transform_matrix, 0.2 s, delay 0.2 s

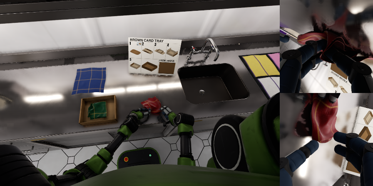R 394 -223 70, 76 34 -56, 51 24 83, 24, tips 0 -21 146, 12 20 147, -12 20 146. L 427 -121 37, 35 -79 -50, 71 57 -40, 0, tips 0 6 147, 12 -6 148, -12 -7 147. Base. Camera 96 -10 928, 48 -7 -88, -15 -99 0
right matrix: -0.417 0.506 0.755 0.394 0.909 0.240 0.341 -0.223 -0.009 0.828 -0.560 0.070; gripper: 0.024; thumb: 0.000 -0.021 0.146; index: 0.012 0.020 0.147; middle: -0.012 0.020 0.146
left matrix: -0.606 0.713 0.352 0.427 0.215 0.573 -0.791 -0.121 -0.766 -0.403 -0.500 0.037; gripper: 0.000; thumb: 0.000 0.006 0.147; index: 0.012 -0.006 0.148; middle: -0.012 -0.007 0.147
base: 0.000 0.000 0.000

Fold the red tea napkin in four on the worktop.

right matrix: -0.439 0.492 0.752 0.411 0.898 0.246 0.364 -0.231 -0.006 0.835 -0.550 0.079; thumb: 0.000 -0.022 0.146
left matrix: -0.606 0.713 0.352 0.427 0.215 0.573 -0.791 -0.120 -0.766 -0.404 -0.500 0.037; thumb: 0.000 -0.006 0.141; index: 0.012 0.005 0.144; middle: -0.012 0.001 0.144
